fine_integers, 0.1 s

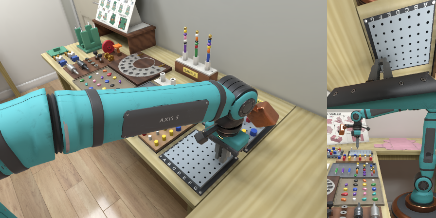R 579 -67 38, 0 0 -100, -8 100 0, 10. Camera 232 -296 565, 42 64 -65, 80 -59 -6
57938,-6721,3793,1291,-31378,-38,959

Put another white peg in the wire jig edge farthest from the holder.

57955,-6702,3344,1296,-31383,-21,0
